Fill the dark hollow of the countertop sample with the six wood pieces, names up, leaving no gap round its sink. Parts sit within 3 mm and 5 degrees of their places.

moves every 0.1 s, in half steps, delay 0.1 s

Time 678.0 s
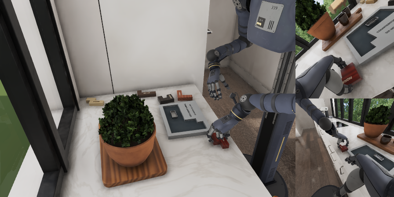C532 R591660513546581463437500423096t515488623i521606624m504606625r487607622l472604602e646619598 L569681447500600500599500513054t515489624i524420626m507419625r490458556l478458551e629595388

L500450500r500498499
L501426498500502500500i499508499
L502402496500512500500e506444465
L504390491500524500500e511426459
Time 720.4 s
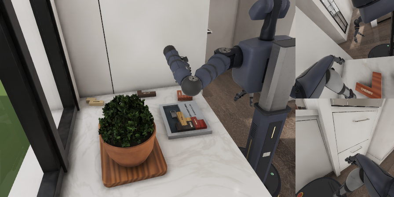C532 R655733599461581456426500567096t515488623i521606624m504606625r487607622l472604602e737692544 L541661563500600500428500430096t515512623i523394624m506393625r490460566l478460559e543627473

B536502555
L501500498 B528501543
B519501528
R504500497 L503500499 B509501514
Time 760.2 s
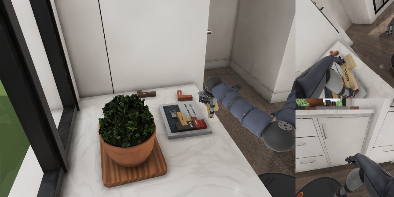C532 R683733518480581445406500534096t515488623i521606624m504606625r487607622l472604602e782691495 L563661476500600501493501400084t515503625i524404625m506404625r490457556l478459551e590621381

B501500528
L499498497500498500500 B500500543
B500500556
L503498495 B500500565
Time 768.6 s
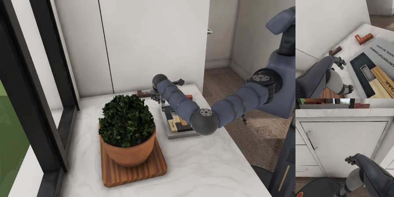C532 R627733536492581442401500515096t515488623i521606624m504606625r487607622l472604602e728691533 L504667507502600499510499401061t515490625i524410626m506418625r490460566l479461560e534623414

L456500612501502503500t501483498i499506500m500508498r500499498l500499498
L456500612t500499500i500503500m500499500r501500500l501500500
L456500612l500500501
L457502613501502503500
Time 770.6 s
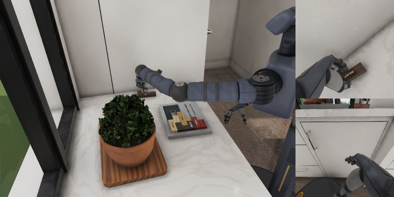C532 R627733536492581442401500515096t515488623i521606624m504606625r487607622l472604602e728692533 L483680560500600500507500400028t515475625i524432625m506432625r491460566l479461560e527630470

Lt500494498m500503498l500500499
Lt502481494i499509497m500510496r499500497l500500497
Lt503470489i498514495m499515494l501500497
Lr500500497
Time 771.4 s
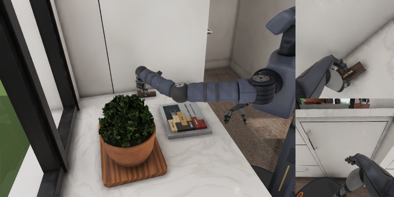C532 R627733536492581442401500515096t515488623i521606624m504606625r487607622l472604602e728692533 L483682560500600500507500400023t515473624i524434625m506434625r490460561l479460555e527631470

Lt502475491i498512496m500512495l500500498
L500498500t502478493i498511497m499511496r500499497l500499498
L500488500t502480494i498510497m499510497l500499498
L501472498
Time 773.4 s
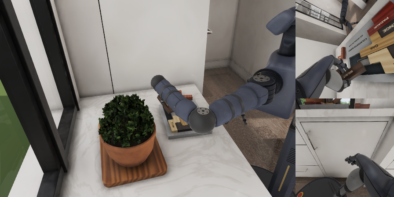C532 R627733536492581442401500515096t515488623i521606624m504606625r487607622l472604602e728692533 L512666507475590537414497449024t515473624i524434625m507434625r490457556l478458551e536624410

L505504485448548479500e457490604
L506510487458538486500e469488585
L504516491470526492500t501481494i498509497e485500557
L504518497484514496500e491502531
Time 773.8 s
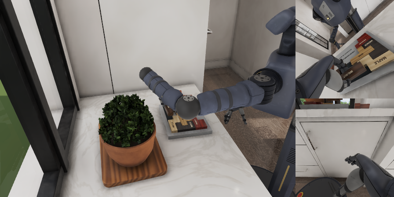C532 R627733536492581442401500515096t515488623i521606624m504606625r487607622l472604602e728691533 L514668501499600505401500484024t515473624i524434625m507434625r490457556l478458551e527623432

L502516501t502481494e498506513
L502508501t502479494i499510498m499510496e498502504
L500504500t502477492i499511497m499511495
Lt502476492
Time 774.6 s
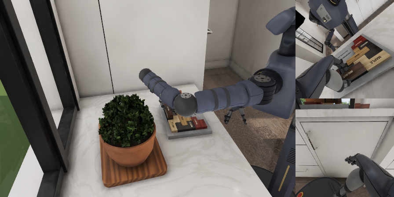C532 R627733536492581442401500515096t515488623i521606624m504606625r487607622l472604602e728692533 L514671501500600500401500488024t516473624i524434625m506434625r490457556l478458551e527623433

L498506504506502501500t502479494i498510497m500510496
L499512502
L500514500
L503512499t501480494
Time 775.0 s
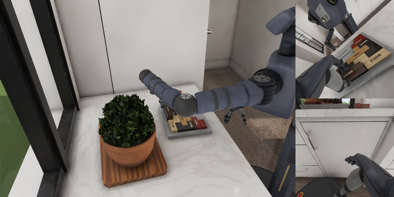C532 R627733536492581442401500515096t515488623i521606624m504606625r487607622l472604602e728692533 L514673501500600503401500489024t516473624i523434625m506434625r490457556l478458551e527624433

L504512500
L503516499
L501518498i499509497
L501516498
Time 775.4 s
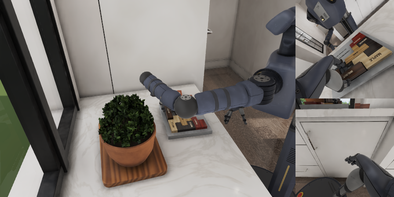C532 R627733536492581442401500515096t515488623i521606624m504606625r487607622l472604602e728692533 L515677501500600503401500489024t515473624i523434625m507434625r490457556l478458551e527626433

L501510498
L501506498
Lt502479493i499510497
hold
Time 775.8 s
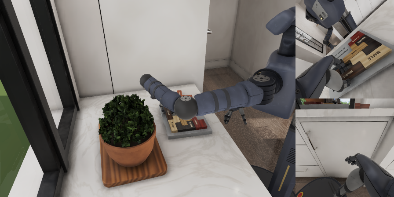C532 R627733536492581442401500515096t515488623i521606624m504606625r487607622l472604602e728692533 L515679501500600503401500489024t515473624i524434625m507434625r490457556l478458551e527626432

Lt502478493
Lt502477493i498511497m499511496
hold
Lt501488497i499506499m500506498
Lt500500499i501500500m501500500
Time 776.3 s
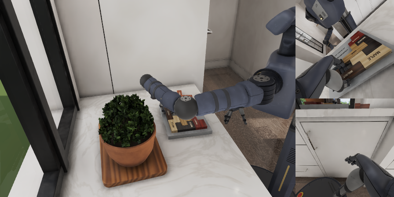C532 R627733536492581442401500515096t515488623i521606624m504606625r487607622l472604602e728692533 L515679501500600503401500489024t515473624i523434625m506434625r490457556l478458551e527626432

L500498500t500501500i501499500m500498500
Lt500502500i500497500m500497500
Lt500503500i500496500m500496500
L500498500t500507500i500492500m500492500r500501502l500501501
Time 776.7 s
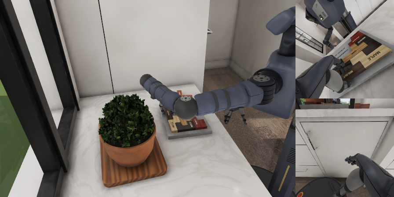C532 R627733536492581442401500515096t515488623i521606624m504606625r487607622l472604602e728692533 L515679501500600503401500489029t515476624i524432625m507432625r490457556l478458551e527626432

Li500493500r501503503l500500503
Lr500502506l500501504
Lm500498500r500501504l501503504
L500494500t500507500i500493500m500493500l501502505
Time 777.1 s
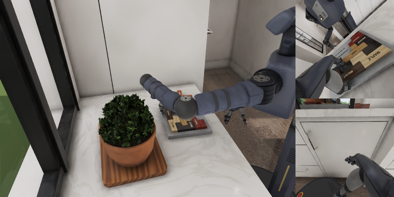C532 R627733536492581442401500515096t515488623i521606624m504606625r487607622l472604602e728692533 L515678501500600503401500489043t515482624i524424625m507425625r490460561l478459555e527626432

L500482500t500515500i500485500m500485500r500500502
L505466507t500522500i500478500m500478500r500500502
L517450520t500523499i500477499m500476500r500500502l500500502
L537452543498504499500r500500502
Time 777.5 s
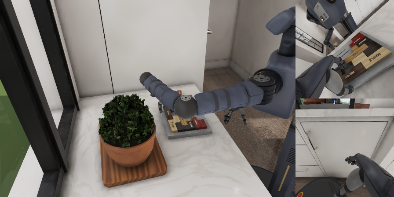C532 R627733536492581442401501515096t515488623i521606624m504606625r487607622l472604602e728692533 L515673502499600503401500489080t515501625i524405626m507406626r490460563l478461559e527624433

L560470568498508499500r500500502e489488548
L573486587498508499500r500500502e489490564
L575494593498508499500t500501500e491494576
L570498597498510499500e494498589
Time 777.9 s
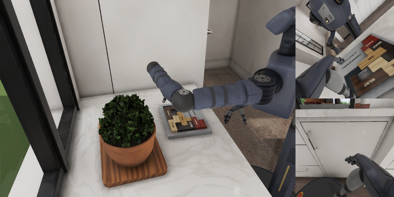C532 R627733536492581442401501515096t515488623i521606624m504606625r487607622l472604602e728691533 L528667517500600502400500494096t515512623i524394624m507394625r490460566l478461560e525622446

L564500601500512500500e499500600
L554508598500510500500e506504601
L545520589497510501500e513506591
L531530564
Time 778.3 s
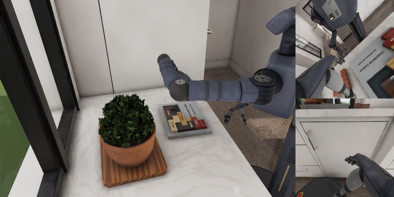C532 R627733536492581442401500515096t515488623i521606624m504606625r487607622l472604602e728692533 L540668536500600501400500501096t515512623i524394624m507394625r490460566l478461560e525623462

L515532532500504500500
L505524509
hold
hold
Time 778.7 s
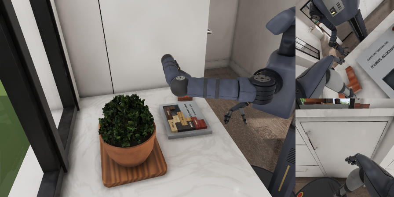C532 R627733536492581442401500515096t515488623i521606624m504606625r487607622l472604602e728692533 L545674545500600499400500505096t515512623i524394624m507394625r490460566l478461560e527625473

hold
L499508497
L497518496
L497526496
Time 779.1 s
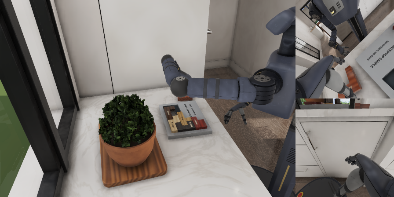C532 R627733536492581442401500515096t515488623i521606624m504606625r487607622l472604602e728692533 L544675544500600500400500505096t515512623i524394624m507394625r490460566l478461560e527626472

L499530497500498500500
L499530497
L498522499
L500512500
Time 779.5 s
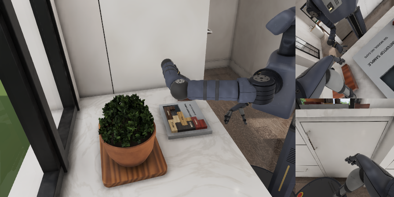C532 R627733536492581442401500515096t515488623i521606624m504606625r487607622l472604602e728692533 L544681544500600500400500504096t515512623i524394624m507394625r490460566l478461560e527629472

hold
hold
hold
Lt500490501i499508501m500508500
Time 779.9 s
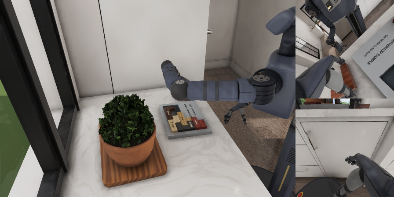C532 R627733536492581442401500515096t515488623i521606624m504606625r487607622l472604602e728692533 L544682544500600500400500504096t515512623i524394624m507394625r490460566l478461560e527630472

Lt500488501i499512501m500512500
Lt500493501i500506500
Lt500502501i500499500
Lt500489504i500506501m500505500r500500499l501500499
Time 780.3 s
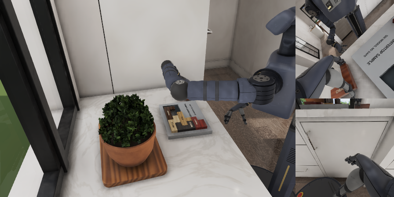C532 R627733536492581442401500515096t515488623i521606624m504606625r487607622l472604602e728692533 L544682544500600500400500504090t515507624i524402625m507403625r490460566l478461560e527630472

Lt500474504i499514502m500511500r500500497l501500497
Lt501461502i499519502m499517499
Lr500500497l501500497
Li499520501m499519499r500500497l501499497
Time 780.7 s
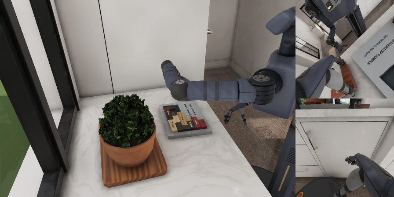C532 R627733536492581442401500515096t515488623i521606624m504606625r487607622l472604602e728692533 L544682544500600500400500504084t515502626i524403626m506403625r490460563l479461557e527629472

Lt501465500m500519499
Lr500500497l500500498
Li499519501r500499497l500500498
hold
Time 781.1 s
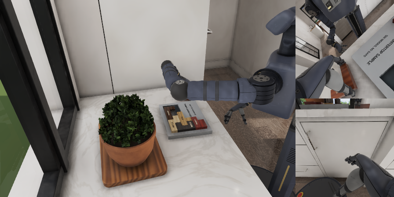C532 R627733536492581442401500515096t515488623i521606624m504606625r487607622l472604602e728692533 L544682544500600500400500504084t515503626i524404626m506404625r490460560l479460554e527630472

L500492500r500499498l500499498
L500482500
L501460498502498501500e496474494
L500438496500490500500r500499499l500499499
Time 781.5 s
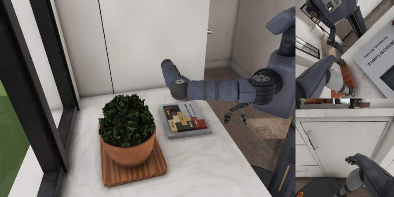C532 R626733536492581442401501515096t515488623i521606624m504606625r487607622l472604602e728692533 L544678544500600500400500503084t515503626i524404626m506404625r490459557l479459552e527627471

L495430488500472500500
L490442479500446500500
L487464471500428500500t500465500r499499499e489484405
L486484471501422498500e494486399
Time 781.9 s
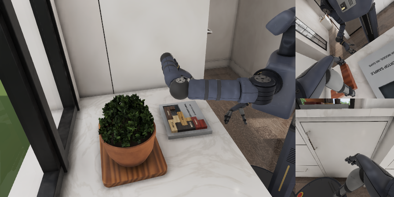C532 R627733536492581442401500515096t515488623i521606624m504606625r487607622l472604602e728692533 L543667541499600500403499475084t515503626i524404626m507404625r490458557l478459551e525623463

L486496471501422498500e501490400
L487500471500422500500e506494407
L486500473500422500500e511488414
L485500472500422500500
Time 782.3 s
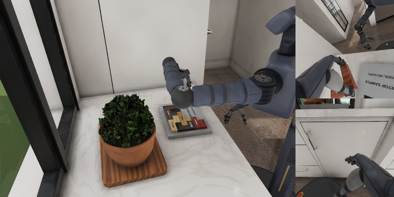C532 R627733536492581442401500515096t515488623i521606624m504606625r487607622l472604602e728691533 L539666534500600500439500421084t514503625i524404626m507404625r490458556l478459551e526619438

L485498472500422500500
L483498476500422500500
L482500478500420500500t502466501
L481500480501420498500
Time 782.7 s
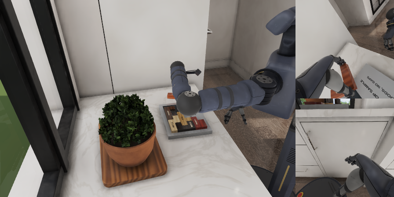C532 R627733536492581442401500515096t515488623i521606624m504606625r487607622l472604602e728692533 L536666529500600500486500401084t514503625i524404626m507404625r490458556l478459551e529618427

L481500480501422498500
L478498480500422500500
L477498484500420500500e498488508
L476500486500420500500
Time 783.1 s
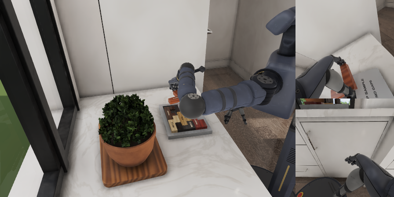C532 R627733536492581442401500515096t515488623i521606624m504606625r487607622l472604602e728692533 L531666524500600501550500413084t514503625i524405626m507404626r490458556l478459551e530616422

L475500488498420499500
L475500488498420499500
L475500488499422502500
L475500488499422502500e486486556
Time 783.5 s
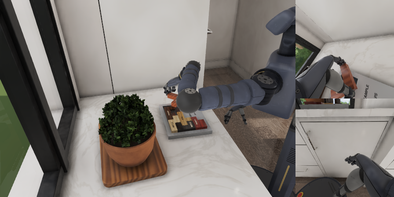C532 R627733536492581442401500515096t515488623i521606624m504606625r487607622l472604602e728692533 L526666521500600501586500449084t514503625i524404626m507404626r490458556l478459551e529615428

L475504488498424499500
L477510488498430499500
L482518491498444499500
L489522495498466499500
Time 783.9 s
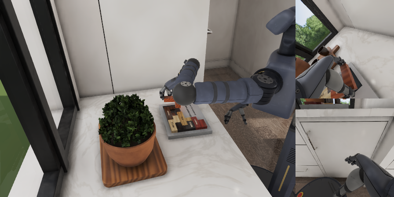C532 R627733536492581442401500515096t515488623i521606624m504606625r487607622l472604602e728691533 L520668519500600501600500504084t514503625i524404626m507404626r490458556l478459551e526614441

L496522498498484499500
L498516499
L500508500t503466501
L501504498500500500500
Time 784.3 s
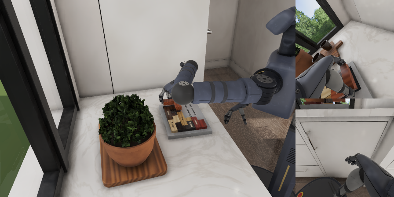C532 R627733536492581442401500515096t515488623i521606624m504606625r487607622l472604602e728691533 L520671518500600500599500512084t515503625i524405626m507404626r490458556l478459551e525616443

hold
hold
hold
L500502504499498497500
L501506507498496495500
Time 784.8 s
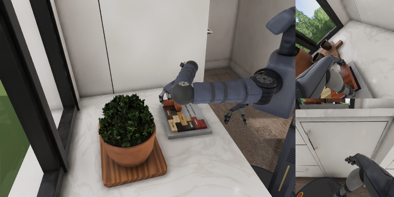C532 R627733536492581442401500515096t515488623i521606624m504606625r487607622l472604602e728691533 L520672518500600500599500512084t516503625i524405626m507404626r490458556l478459551e525616443

L500510504
L500514500t500467501i499519501
L497514496
L498512495
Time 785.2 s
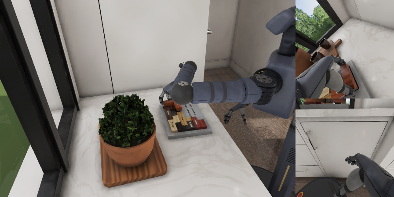C532 R627733536492581442401500515096t515488623i521606624m504606625r487607622l472604602e728691533 L520674519502600499599498514084t516503625i524405626m507404626r490458556l478459551e525617444

L497514496e500500496
L501518498e500498500
L500516500e500506504
L500514500e500506504
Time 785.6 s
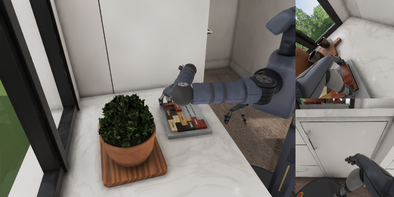C532 R627733536492581442401500515096t515488623i521606624m504606625r487607622l472604602e728691533 L520678518502600499599498514084t515503625i524405626m507404626r490458556l478459551e525618444

L500510500
hold
hold
Lt500484502i499510501m500509500
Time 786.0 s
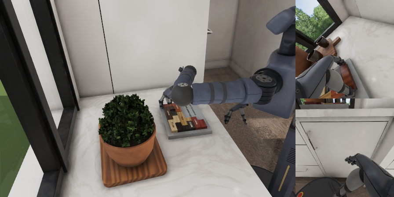C532 R627733536492581442401500515096t515488623i521606624m504606625r487607622l472604602e728691533 L520679518502600499599498514084t515504625i524405626m507404626r490458556l478459551e525618444

L500500500t500501500i500501500m500501500
L500498500t500501500i500499500m500499500
Lt500502500i500497500m500497500
Lt500501500i500499501m500496500
L500498500t500503499i500496500m500491500r500501502l500501502
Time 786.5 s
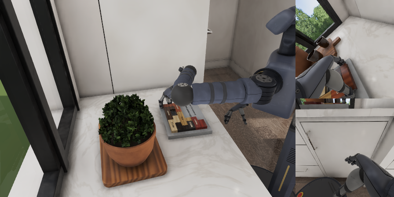C532 R627733536492581442401500515096t515488623i521606624m504606625r487607622l472604602e728691533 L520679518502600499599498514091t515507625i524402626m507401626r490458556l478459551e525618444

Lt500504499i500493499r501503503l500501504
Lt500504499r500501506l500501503
Lt500503499r500501504l501502503
L500498500i500498499l501502503
